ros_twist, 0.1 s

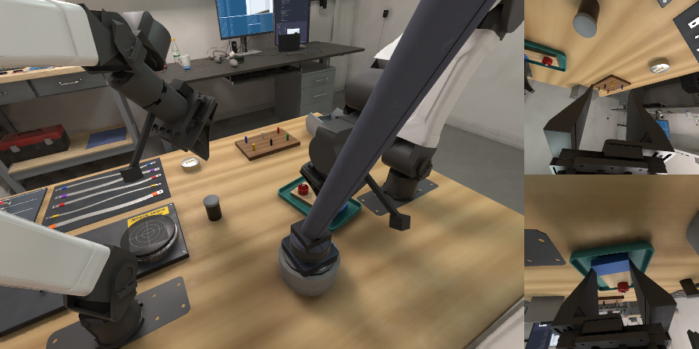R 81 -129 19, 42 9 -90, -24 97 -2, 54. L 264 106 139, 32 -53 -79, 88 47 4, 59. Camera -192 159 385, 74 -33 -59, -45 -89 -6

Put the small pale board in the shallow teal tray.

right_twist: {linear: {x: 0.000, y: 0.000, z: 0.000}, angular: {x: 0.00, y: -0.04, z: 0.03}}
right_gripper: {position: 0.069}
left_twist: {linear: {x: 0.000, y: 0.000, z: 0.000}, angular: {x: 0.00, y: 0.00, z: 0.00}}
left_gripper: {position: 0.059}
